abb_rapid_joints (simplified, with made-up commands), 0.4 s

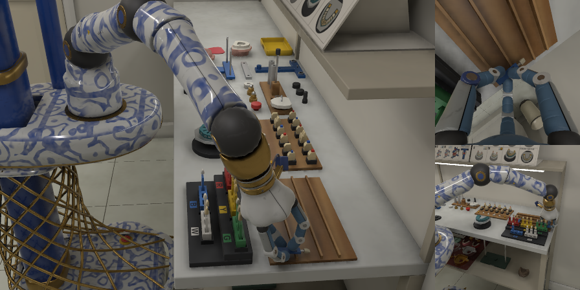R joints 57 59 -7 55 30 58 -14, 458 -538 28, 37 0 -93, 46 -87 19, 9, tips 0 -13 147, 8 5 144, -13 8 147. Torso joints 455. Base. Camera 285 -1126 596, 8 85 -52, 100 -8 0
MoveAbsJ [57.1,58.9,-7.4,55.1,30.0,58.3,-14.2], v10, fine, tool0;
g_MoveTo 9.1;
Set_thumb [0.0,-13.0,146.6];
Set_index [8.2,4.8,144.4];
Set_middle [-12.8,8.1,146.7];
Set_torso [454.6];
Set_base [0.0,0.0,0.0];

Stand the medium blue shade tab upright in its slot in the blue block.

MoveAbsJ [57.0,59.2,-7.5,55.0,29.9,58.3,-14.1], v10, fine, tool0;
g_MoveTo 14.6;
Set_thumb [0.0,-16.5,146.6];
Set_index [10.0,5.7,144.3];
Set_middle [-15.9,9.7,146.5];
